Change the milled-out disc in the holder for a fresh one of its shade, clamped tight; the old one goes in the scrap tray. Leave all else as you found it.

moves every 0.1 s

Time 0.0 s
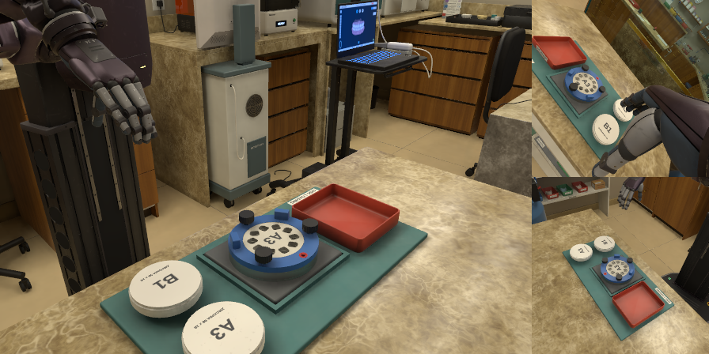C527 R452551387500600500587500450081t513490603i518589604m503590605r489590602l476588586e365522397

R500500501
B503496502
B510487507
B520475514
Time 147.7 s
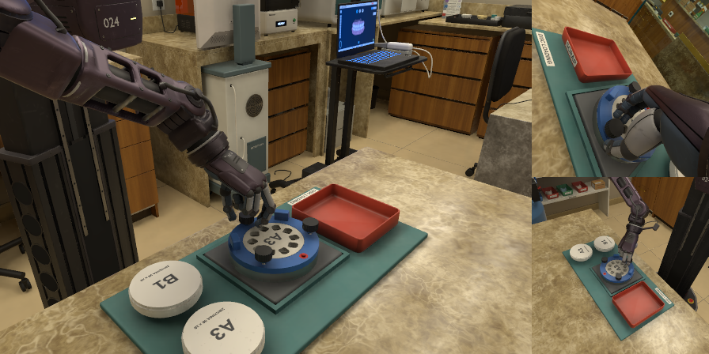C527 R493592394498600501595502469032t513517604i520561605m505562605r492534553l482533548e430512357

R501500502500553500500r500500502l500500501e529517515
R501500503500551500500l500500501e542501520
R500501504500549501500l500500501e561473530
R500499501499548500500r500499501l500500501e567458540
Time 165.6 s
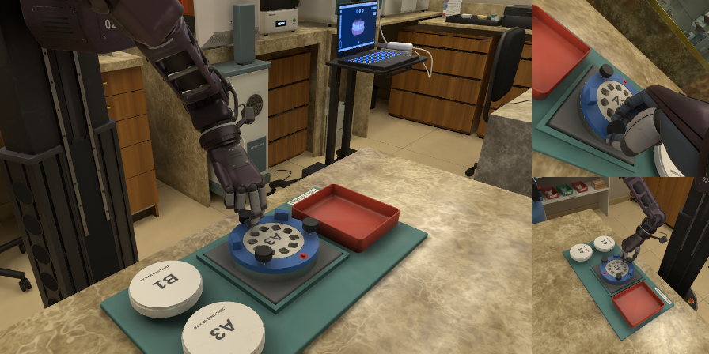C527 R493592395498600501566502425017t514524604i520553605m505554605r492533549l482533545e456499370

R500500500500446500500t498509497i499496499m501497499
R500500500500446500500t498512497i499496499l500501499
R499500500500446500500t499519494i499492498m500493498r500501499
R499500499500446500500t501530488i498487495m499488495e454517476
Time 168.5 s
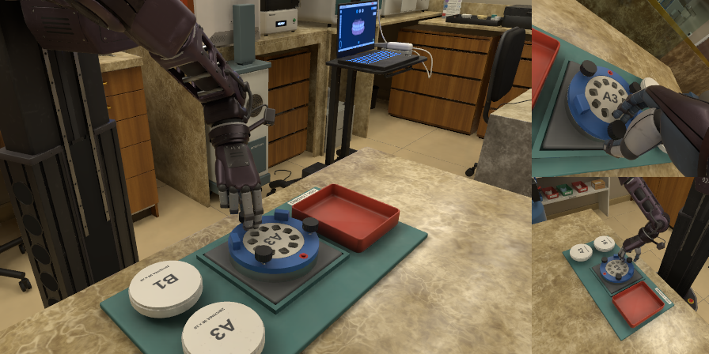C527 R493592395500600502518502402033t513517605i520562605m505562605r492534555l482533550e459504373

R499499500499554501500e533483534
R499498500500546501500
R500498501500527500500
hold
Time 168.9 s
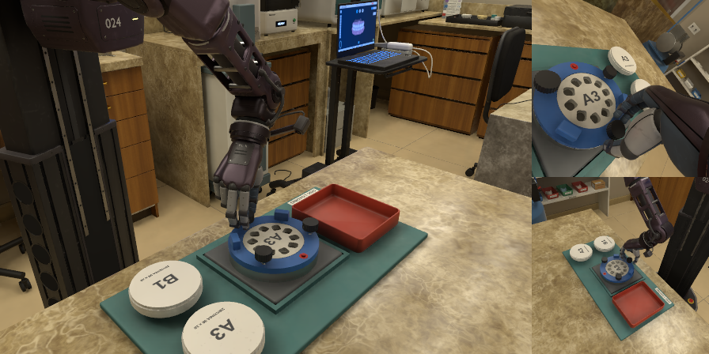C527 R493592394501600502465502406033t513517605i520562605m505562605r492534555l482533550e467501382

hold
hold
Rt500504500i500497500m500497500
R501499501t500506500i500495500m500495500
Ri500495500m500495500
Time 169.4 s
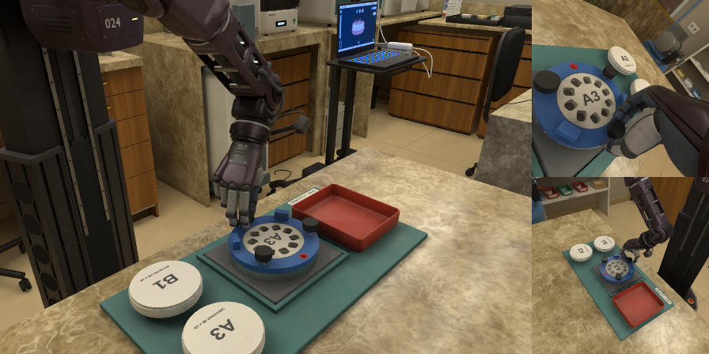C527 R493592394500600502466502406027t513520605i520559605m505559605r492534555l482533550e467501382

Rt500505500i500495500m500495500
Rt499500500i500495500m500495500
Rt501512497i499495499m500495498r500500499l500500499
Rt504532486i498486495m500486493r500500498l500500498
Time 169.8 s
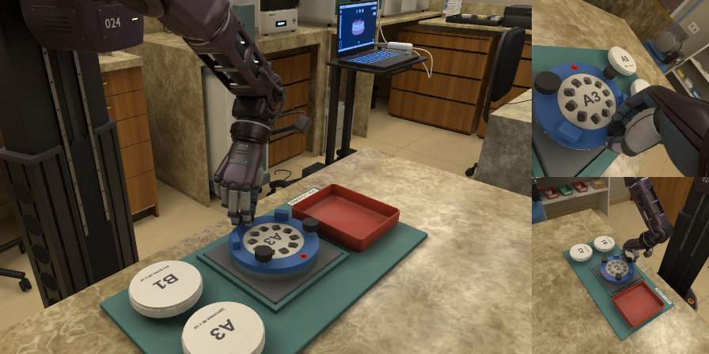C527 R493592394501600502466502406020t513522605i520554605m505555605r492534555l482533550e467501382

R500500501t507545472i497479490m499479488r500500497l501500498
R499499501499499500500t506542474i498481491m499481489l501500498
R499499500499483500500t504536481i498483493m499482491r500500498l501501498
R499499500500462500500t503533484i497485494m500483492r500500498e503477505
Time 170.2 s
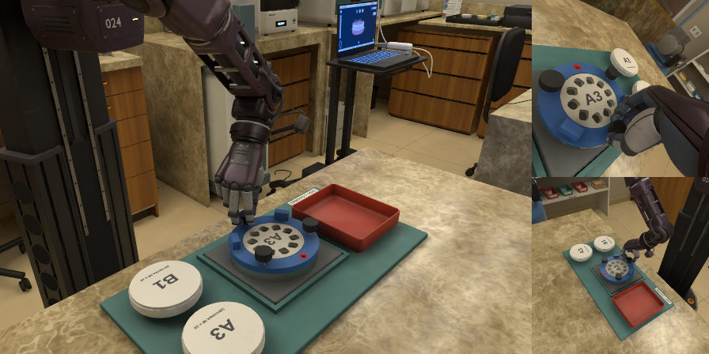C527 R494592395500600501474501403014t515526604i522550604m504554604r492534552l483533547e467501382

R498499499500449500500t502531485i496489496m500484493r500500498l500500498e496479496
R499499500500446500500t501529487i497490497m498486494r500500498l500500498e478498474
R499499499500446500500t500523491i498493498m500489496r500500498e462514458
R499499499500446500500t499518494i498494498m502491497r500500498l500500498e454518456
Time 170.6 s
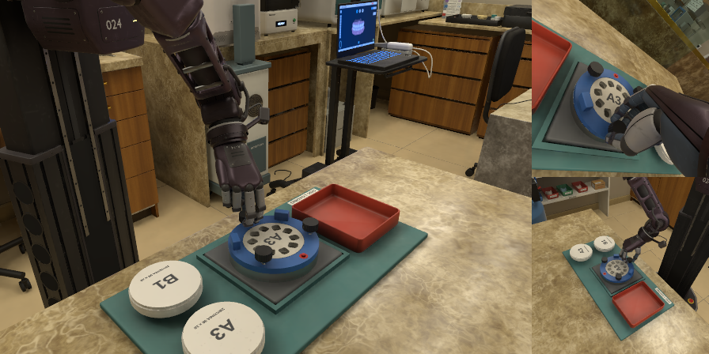C527 R493592395499600502547502412015t515525604i521552605m504554605r492534550l482534545e460499374

R499500499499446500500t498515495i498496498m501493497r500501498
R499499499500446499500t497513496i499498499m500495498l500501498
R500499499500446500500i499497499m500494498
R500499499499446500500t498519494i499494499m500492497r499501499
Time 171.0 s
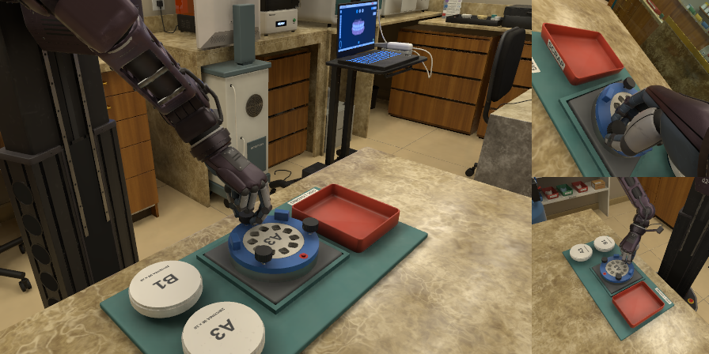C527 R493592395498600501595502469018t515524604i520553605m505554605r492535548l482535543e445498363

R500500498499445500500t499527489i498489497m500488495
R500500499500447500500t499530487i498488496m500487494e472505486
R501499498500463499500t499528488i498489496r500501499e473516487
R502499498501484498500t498525490i498490496m500487495
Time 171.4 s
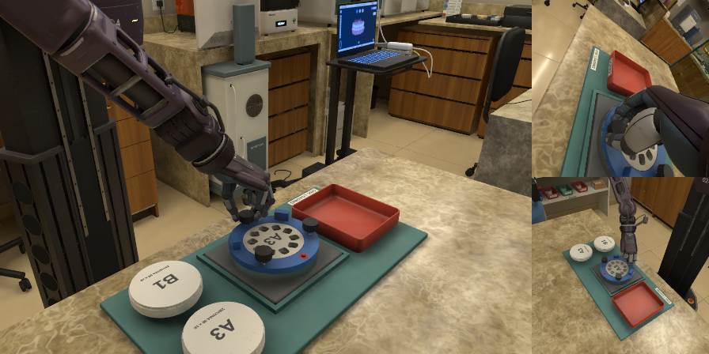C527 R493591395498600499593502537016t515525604i521552605m505554605r491535547l482535543e435500358

Rt497523491i498491497m500489495
Rt497521492i498492497
Rt496519493i498493498m500491496
Rt497512497i499496499m500494498
Rt500502500i500499500m500499500
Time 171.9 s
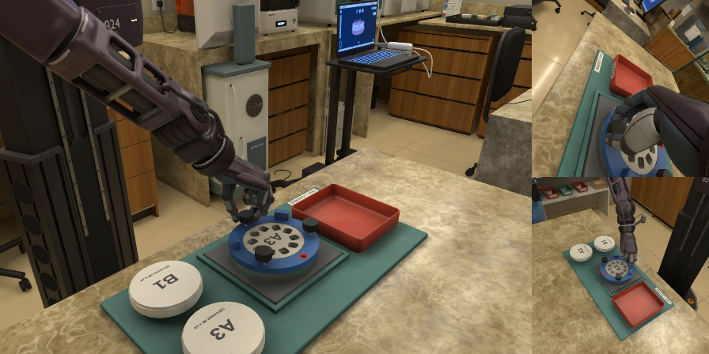C527 R493591395499600500592501540017t515524605i521553605m506555605r492536547l482535543e434501357

Rt500499500i500501500m500502500
Rt500497500i500504500m500504500
Rt499493499i500507500m500507500r500499501l500500501
Rt498494499i499508500m500505500l501498502
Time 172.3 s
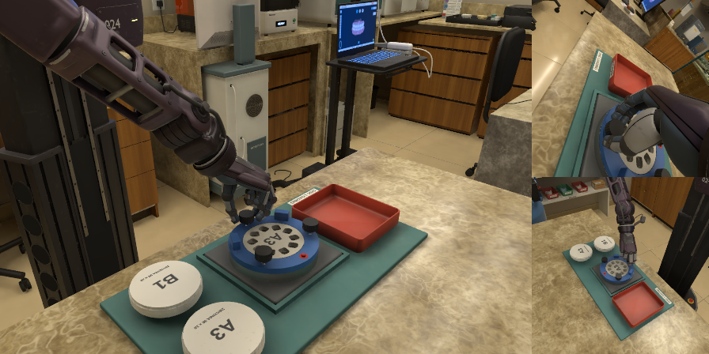C527 R493591394499600500592501540026t515520605i521557605m506559605r492536547l482535543e434500357

Rt498496500i499505500r500499505l500498504
Rt498499500i499502500r500499504l500499503
R500500502500508500500
R500500502500528500500t499501500r500498503l500500501
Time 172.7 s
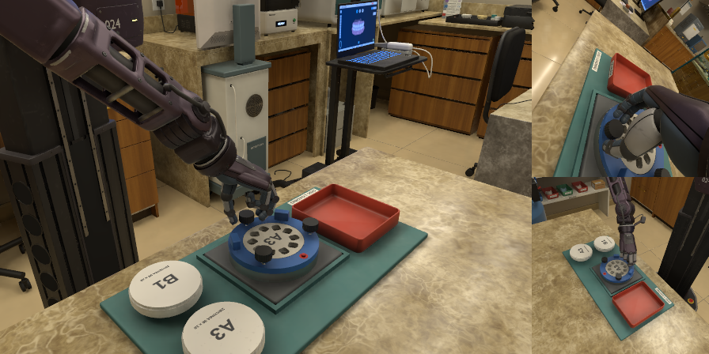C527 R493591394499600500593501536033t513516604i520562605m506562605r492534551l482533546e433502357

R499500501500545500500r500499503l500500501e483535497
R498499499499552500500r500500502l500500501
R500498501499554499500r500500501l501500501e513524508
R501499502500554499500r500500501l501500501
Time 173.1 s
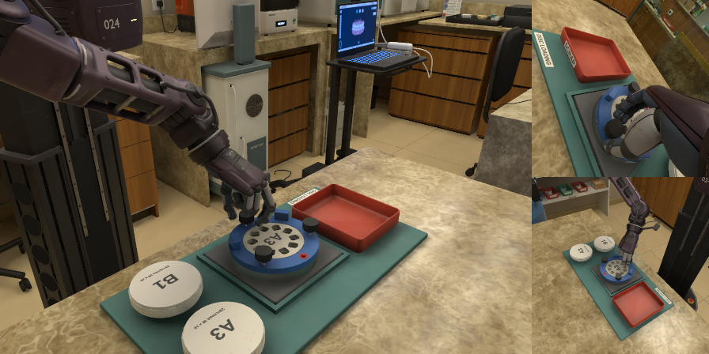C527 R493591394498600501594502467033t513517605i520562605m506562605r492533554l482533548e431514358

R501500503500552500500r500500501l500500501e535511517
R500501503500547501500l500500501e555480524
R500500502499544501500r500501501l500500502e566457533
R501498499498547500500e561458540
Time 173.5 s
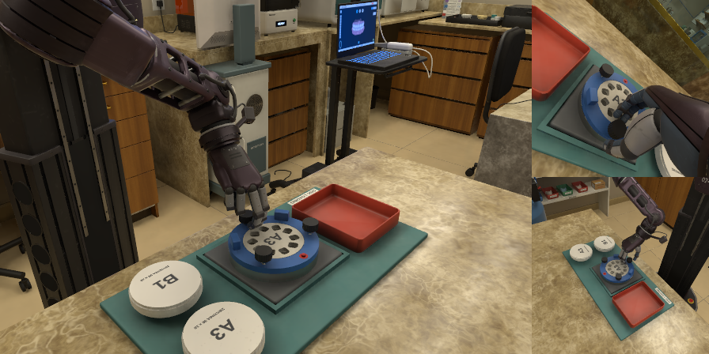C527 R493592395499600503551503414032t513517605i520562605m506562605r492533555l482533549e451509367

R500498498498551501500e547470539
R499498499499553501500e535481534
R500499500500552500500e524491527
R500499501500536500500
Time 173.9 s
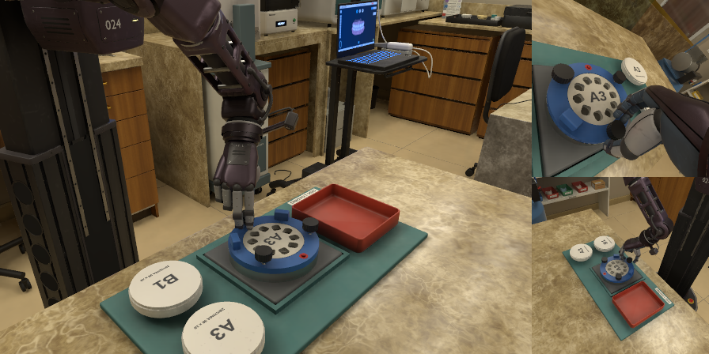C527 R493592394501600502479502402032t513517605i520562605m506562605r492534556l482533550e466501381

R500499501e506498507
R500499501500503501500
hold
hold
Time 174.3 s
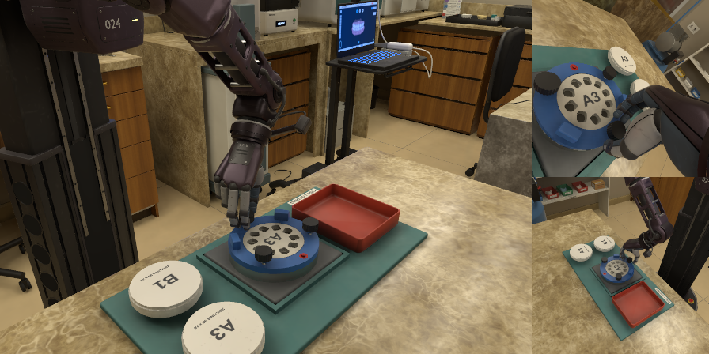C527 R493591394500600502466502406032t513517605i520562605m506562605r492534556l482533550e467501383

R499500501t500505500i500495500m500495500
R499500501499496499500
R499499501499478499500t500505500i500495500m500495500e504485506
R499499501500459500500t500504500i500495500m500495500
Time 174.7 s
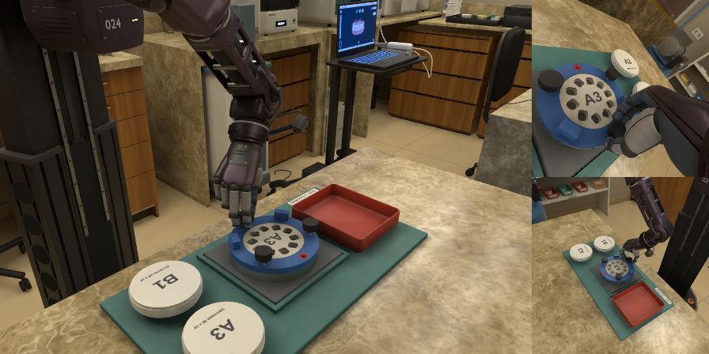C527 R493592394501600501477501403024t513521605i520557605m506557605r492534556l482533550e468498383

R499499501500449501500t500504499i499498499m499498499e488489485
R498500501500447501500t502523492i498490497m499490496r500500498l500500499e474507469
R499500501500446500500t504539479i497482492m499481490l500500498e461515458
R499499500500446499500t506546468i497476488m499476486r500500497l501500498
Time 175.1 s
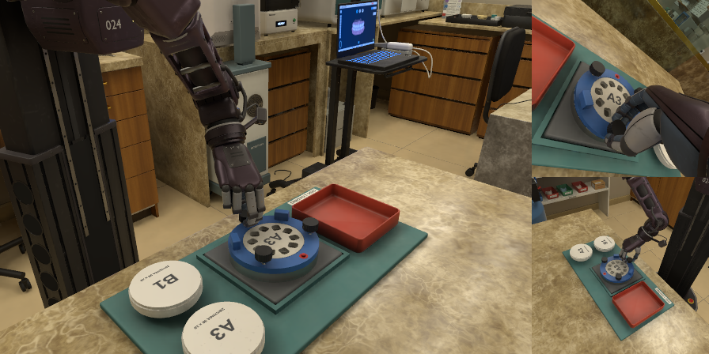C527 R493592395498600502551502414017t515525604i519554604m506554604r492534554l482533549e459499373

R499499500500447499500i497476488l501500498
R500499500500447500500t504545469i497475488m497476486r500500498l501500498
R500499500500447500500t501541473i496477490m499478488r500500498l500500498
R500499499500447500500t499537478i497480492m500480490r500500498l500500498
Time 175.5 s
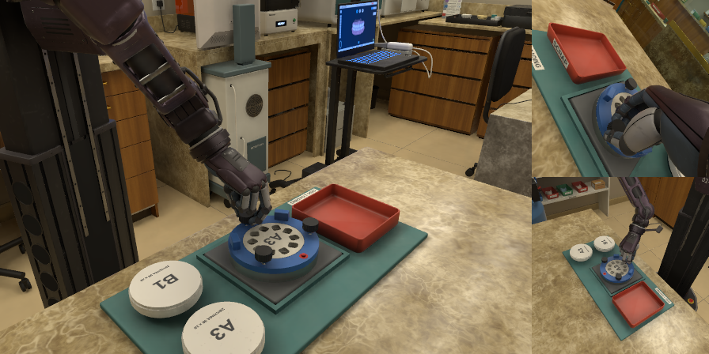C527 R493592395498600500596502474014t518526603i520552604m505553604r492534552l483533547e446497363

R499499499500446500500t497533483i497484494m500484493r500500498l500500498e454516476
R500499500500450500500t495526488i495489496m500487494r500500498e464516482
R501498499501467498500t493518493i494497499m501490496r500500498l500501498
Rt493511497i496497499m501491497r500500498
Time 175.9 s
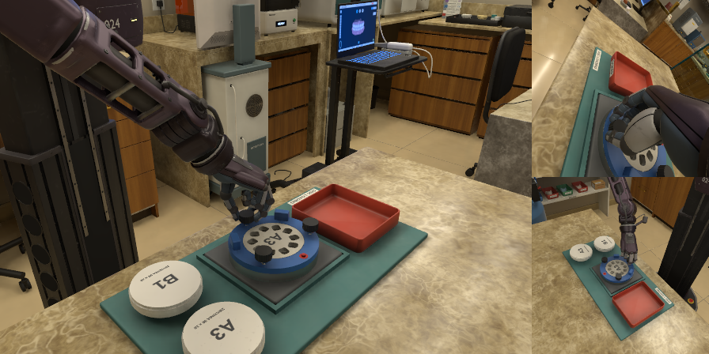C527 R492592395498600499592502538014t515527603i522551604m504555605r492534549l482533545e434500357

R503499498t494508497i497498499m502492497r500501498
Rt494507498i498498499m502493498l500501499
Rt496510497m501492497
Rt498505499i499498500m500496499
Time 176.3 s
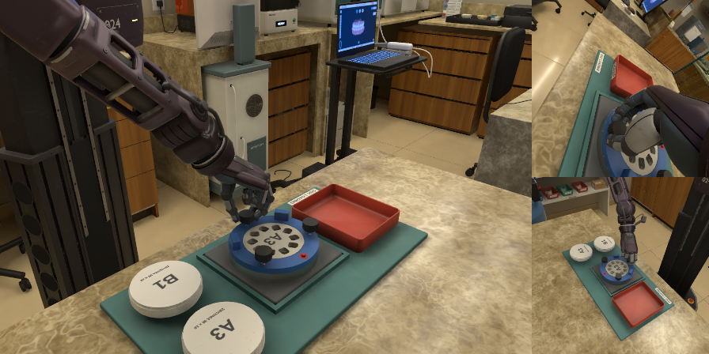C527 R492591395499600500592501540017t513524604i520552605m506556605r492535548l482535543e434500357

Rt501501500i500499500m499500500r500499501l500499501
Rt500498500i500502500m499502500
Rt500497500i500504500m499504500
Rt499493500i500507500m500507500r500500501l500500501
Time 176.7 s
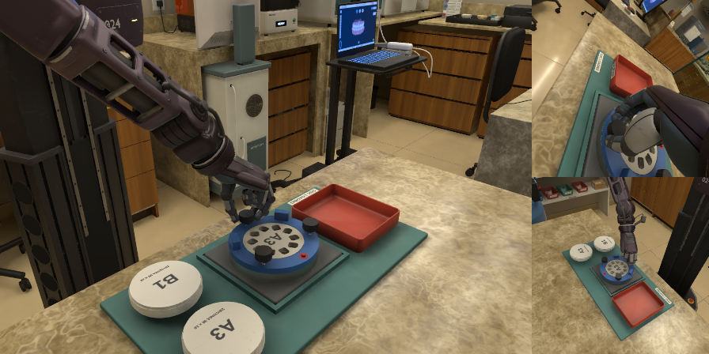C527 R493591395499600500592501540022t514522604i521555605m505558605r492534549l482534544e434500357

Ri499508500m500505500r500500503l501499502
Ri499505500m500502500l501499504
Rt500499500r500499503l500499504
R500500502500511500500i500499500r499501503l500500503
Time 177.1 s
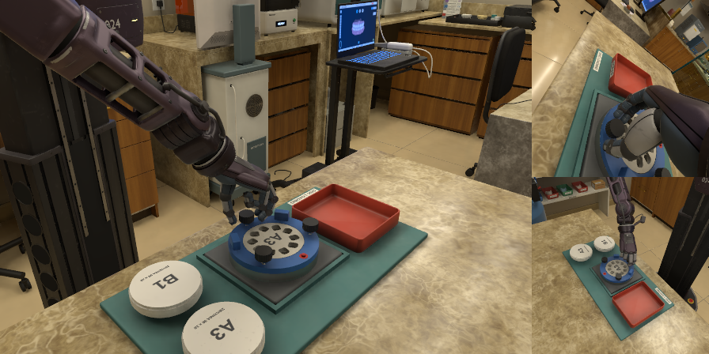C527 R493591394499600500592501539033t513517605i520562605m505562606r492533552l482533547e434500357

R500500502500532500500i500499500r499501503l500500502
R499500500500548500500r500501503
R499499499500554500500l500500501
R500499501500554500500e514526509
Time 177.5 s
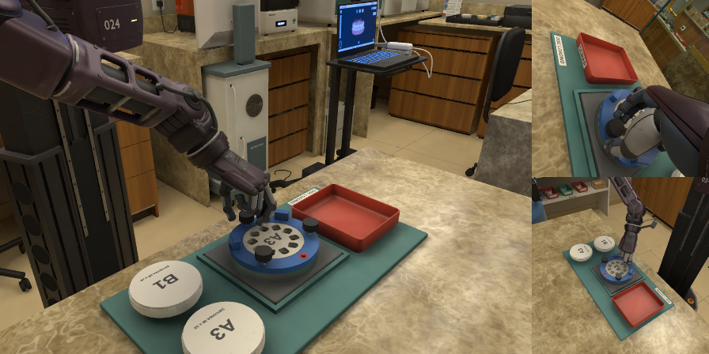C527 R493591394498600501598502482032t513517605i520561605m505562606r492534555l482533550e429513357

R501499502499553500500e528518514
R501500503500552500500e544499519
R500501503500550500500e564468529
R501500501499550500500e570453539
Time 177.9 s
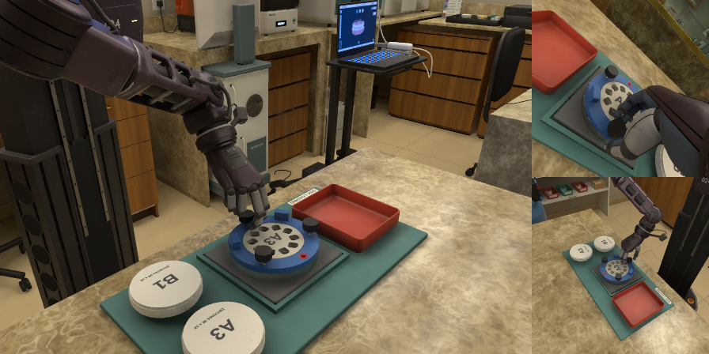C527 R493592395499600504560503420032t513517605i520561605m505562606r492534555l482533550e447512365

R501497498498552501500e557461541
R500497498498553501500e541476537
R499498499499554501500
R500499500499546501500
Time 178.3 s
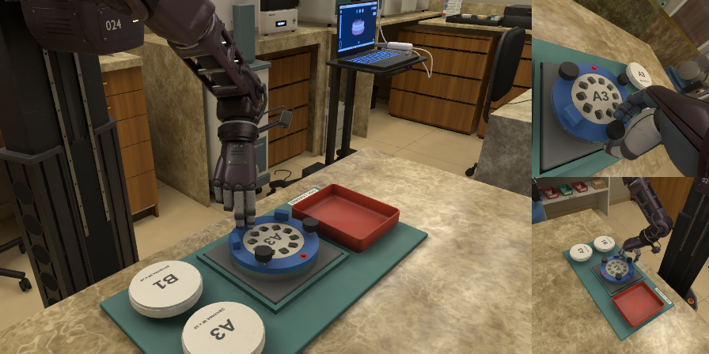C527 R493591394500600502488502401032t513517605i520561605m505562606r492534555l482533550e465502379

R500499502500526500500
Re511488514
hold
hold
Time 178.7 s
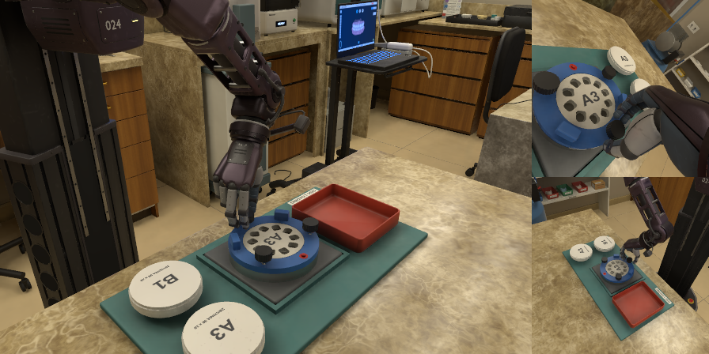C527 R493591394501600502465502406032t513517605i520561605m505562606r492534555l482533550e467501382

Rt500505500i500496500m501494500
R500500500
Rt500505500i500496500m500494500
Rt500504500i500496500m500495500
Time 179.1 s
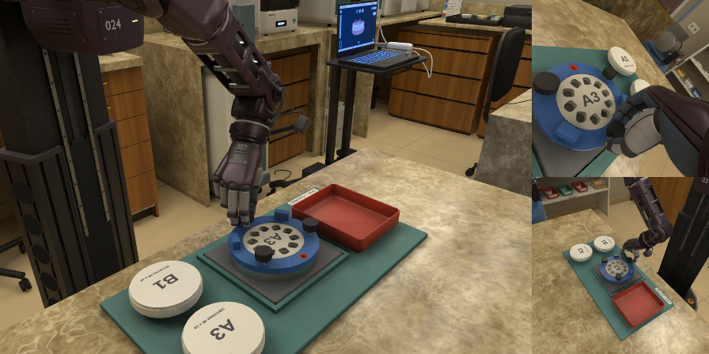C527 R493591394501600502466502406024t513521605i520558605m506556606r492534555l482533550e467501382

Rt500499500i500496500
Rt500501499i500498500m500499499
Rt501518494i499494498m499492496r500500499l500500499
Rt504537483i498485494m499483491r500500497l500500498
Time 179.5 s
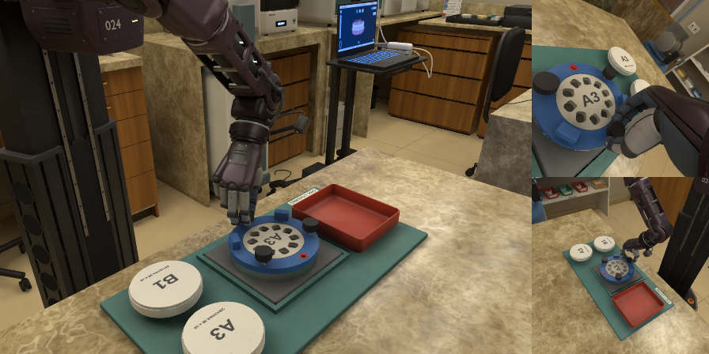C527 R493592394501600502466502406018t513522604i519553604m505553605r492534555l482533549e467501382

Rt507548468i497477489m499476486l501500498
Rt508547468m499476486l501501498
R499499500499492500500t507546470m499475486r500500498l501501498
R499499500499472500500t506543473i497479490m500477487r500500498e506478509
